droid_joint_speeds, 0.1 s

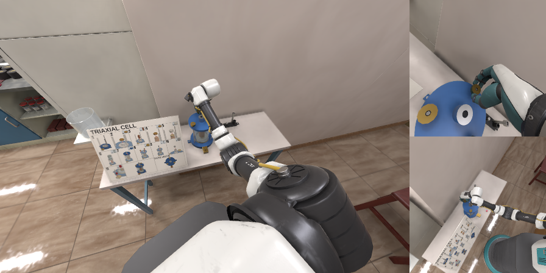R joints 34 21 85 14 -82 8, 587 -389 192, 0 0 -100, 98 -19 0, 19, tips 14 31 124, 24 66 125, 6 64 125, -10 40 63, -21 39 57. Torso joints 416. Base. Head -35 50. Camera 57 -50 714, 52 -37 -77, -58 -81 0

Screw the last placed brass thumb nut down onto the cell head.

[0.30, -0.50, -0.61, -1.56, -0.32, 1.81, 0.96, -0.001, -0.013, 0.009, 0.000, 0.000, 0.000, 0.000, 0.000, 0.000, 0.001, -0.002, -0.014, 0.000, 0.000, 0.000, 0.000, 0.000, 0.000, 0.00, 0.00, 0.00]
